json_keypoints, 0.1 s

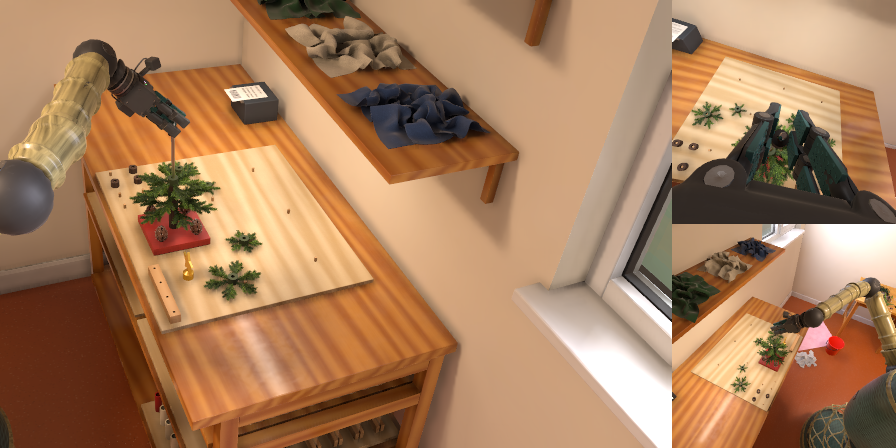R 733 101 1150, 68 17 -71, 25 -97 0, 21. Camera 699 -1456 2084, 21 77 -61, 98 -18 12
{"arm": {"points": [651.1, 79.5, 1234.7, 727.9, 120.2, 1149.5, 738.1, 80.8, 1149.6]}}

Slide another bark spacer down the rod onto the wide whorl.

{"arm": {"points": [650.8, 78.4, 1187.8, 729.9, 109.4, 1102.4, 734.9, 90.0, 1102.4]}}
